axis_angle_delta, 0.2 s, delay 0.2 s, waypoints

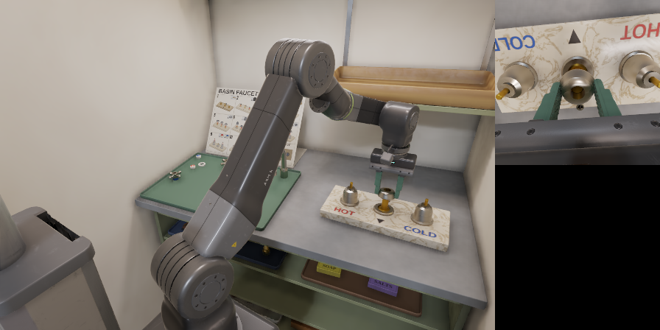R 636 -211 97, 0 0 -100, -8 100 0, 42. Camera -201 -345 609, 70 53 -47, 58 -81 -6

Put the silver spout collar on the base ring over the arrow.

position: 0.0 0.1 -3.9; rotation: 0.67 0.21 -0.71 0.3; gripper: 3.4
